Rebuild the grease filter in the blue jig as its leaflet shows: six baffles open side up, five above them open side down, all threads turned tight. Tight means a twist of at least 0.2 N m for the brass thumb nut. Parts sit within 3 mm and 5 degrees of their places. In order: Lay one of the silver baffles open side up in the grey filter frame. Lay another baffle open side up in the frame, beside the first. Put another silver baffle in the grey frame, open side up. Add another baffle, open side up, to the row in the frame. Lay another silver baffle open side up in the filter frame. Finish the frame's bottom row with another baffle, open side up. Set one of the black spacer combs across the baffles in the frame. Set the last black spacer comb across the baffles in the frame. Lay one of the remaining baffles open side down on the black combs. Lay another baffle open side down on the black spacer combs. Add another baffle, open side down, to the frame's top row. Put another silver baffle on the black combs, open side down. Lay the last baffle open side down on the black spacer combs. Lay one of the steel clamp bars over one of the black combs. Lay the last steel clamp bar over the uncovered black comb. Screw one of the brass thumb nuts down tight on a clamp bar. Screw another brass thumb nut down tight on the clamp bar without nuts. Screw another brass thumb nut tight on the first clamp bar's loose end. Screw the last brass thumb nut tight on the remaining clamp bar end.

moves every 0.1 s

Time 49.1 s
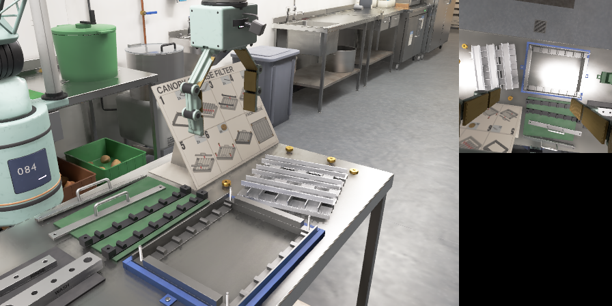C524 R497581462500600500439500421176e409437513

hold
B500505500
B500517500
B500532500
B500542500
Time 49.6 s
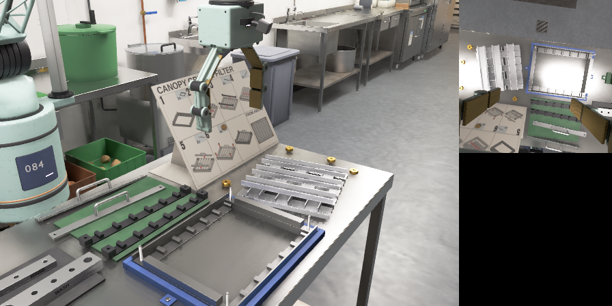C524 R502581469500600501439501421176e412437517

B500543500
B500534500
B500518500
hold
hold
